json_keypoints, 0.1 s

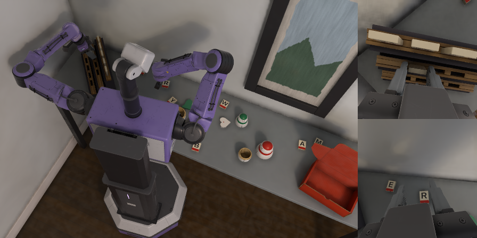R 473 -6 177, 70 12 -71, 13 -99 -4, 50. L 497 415 110, 18 -28 -94, -85 -53 0, 42. Base. Camera -561 -323 1595, 47 11 -88, 25 -97 2
{"right": {"points": [389.5, -20.4, 262.5, 468.5, 28.2, 178.7, 477.5, -41.0, 176.1]}, "left": {"points": [476.1, 448.1, 223.4, 471.2, 398.5, 110.0, 523.6, 431.4, 110.2]}, "base": [0.0, 0.0, 0.000]}

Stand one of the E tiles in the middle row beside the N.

{"right": {"points": [394.4, -43.7, 282.9, 468.5, 4.0, 194.3, 476.7, -65.2, 191.3]}, "left": {"points": [470.7, 440.6, 253.6, 463.6, 393.3, 139.3, 515.2, 427.6, 138.7]}}
